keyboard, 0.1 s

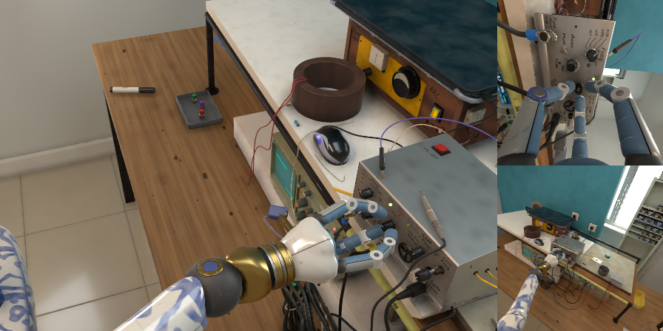R 189 576 519, 91 1 42, 19 -91 -38, 19, tips 0 -18 147, 15 9 147, -15 9 147. Camera 652, 1 66 75, 100 -1 0

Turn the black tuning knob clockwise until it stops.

> d2 w1
